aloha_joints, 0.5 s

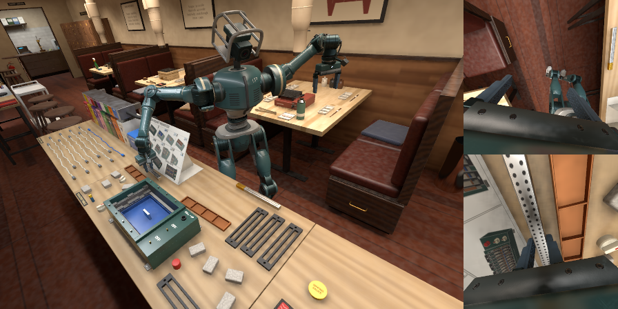R joints 86 131 -127 103 -108 59 -46, 13 -612 35, -19 -8 -98, 43 -90 0, 23. L joints 1 121 22 113 127 -96 31, 329 351 433, 0 0 -100, 0 -100 0, 110. Torso joints 436. Base. Camera 1269 -425 814, -81 22 -54, 32 94 -9
[0.013, 2.103, 0.388, 1.976, 2.218, -1.680, 0.548, 1.00, 1.507, 2.295, -2.222, 1.793, -1.891, 1.021, -0.803, 0.21, 0.436, 0.000, 0.000, 0.000]

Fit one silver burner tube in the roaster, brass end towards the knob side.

[0.015, 2.117, 0.386, 1.966, 2.229, -1.681, 0.540, 1.00, 1.413, 2.263, -1.809, 1.828, -1.650, 1.391, -0.445, 0.13, 0.432, 0.000, 0.000, 0.000]
